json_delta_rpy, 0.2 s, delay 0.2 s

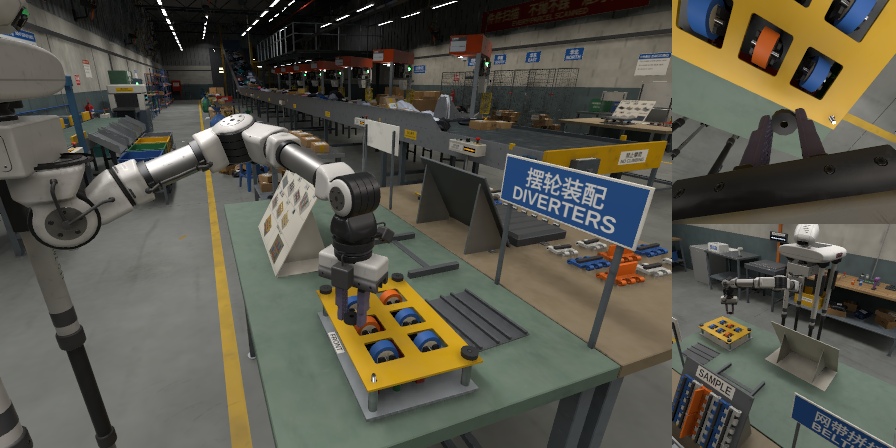R 722 -251 144, -1 0 -100, 65 -76 0, 28. Base. Camera 534 -775 534, 27 89 -36, 96 -29 -1

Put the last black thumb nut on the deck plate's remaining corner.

{"arm": {"position": {"x": 3.9, "y": -30.5, "z": -3.8}, "rotation": {"roll": 0.0, "pitch": -0.1, "yaw": 12.2}, "grip": 0.00}}
